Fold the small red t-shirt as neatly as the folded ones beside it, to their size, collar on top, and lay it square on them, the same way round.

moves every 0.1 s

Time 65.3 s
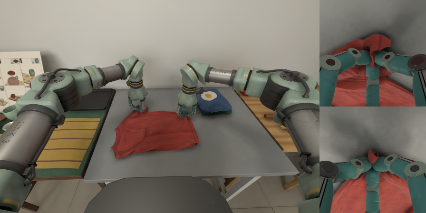C542 R534618366500600500504500400002t500490644i508504643m493504643e587550320 L476618376499600500538500592002t500510643i508495643m492496643e434551320

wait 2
R500500499 L500498498500500500500
R500497499501500500500 L500494498501500500500
R500494499502500500500 L500490498502499500500
R501492499503500500500 L499486499
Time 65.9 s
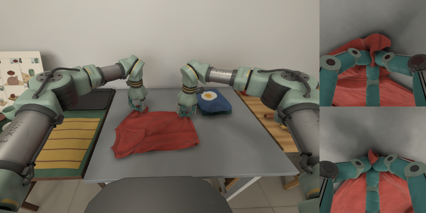C542 R534618366500600501504501400002t500490644i508504643m493504643e588549320 L476617375499600501538499592002t500510643i508495643m492496643e433550319

R500490498504500500500 L499484498503499499500
R500489498504500500500 L499483498
R500489498504500500500 L499484498503499499500
R500490499504500500500 L500483498
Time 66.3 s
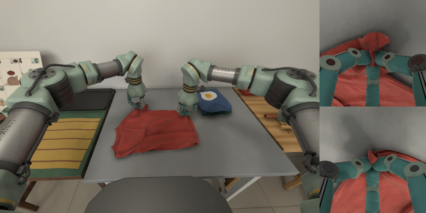C542 R534615366500600505504505400002t500490644i508504643m493504643e589548319 L476612375500600504537496593002t500510643i508495643m492496643e431547318

R500491498505500500500 L500483497504499500500
R500491497506500500500 L500482495505498500500
R500491495507500500500 L500482492506497500500
R500490494508500500500 L500481489506497500500
